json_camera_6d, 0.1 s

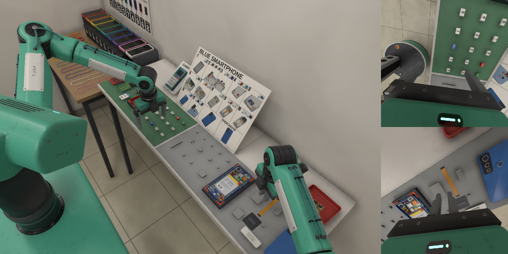R 252 234 873, -1 70 71, 32 68 -66, 17. L -163 -31 1084, -1 70 71, 78 -44 44, 110. Base. Camera 839, 1 -70 -71
{"right": {"position": [0.252, 0.234, 0.873], "rotation": [0.947, -0.217, 0.235, 0.320, 0.677, -0.663], "gripper": 0.017}, "left": {"position": [-0.163, -0.031, 1.084], "rotation": [-0.619, -0.562, 0.548, 0.785, -0.436, 0.440], "gripper": 0.110}, "base": [0.000, 0.000, 0.000]}

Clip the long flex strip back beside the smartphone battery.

{"right": {"position": [0.263, 0.244, 0.872], "rotation": [0.886, -0.320, 0.336, 0.464, 0.633, -0.620], "gripper": 0.017}, "left": {"position": [-0.163, -0.031, 1.084], "rotation": [-0.619, -0.562, 0.548, 0.785, -0.436, 0.440], "gripper": 0.110}, "base": [0.000, 0.000, 0.000]}
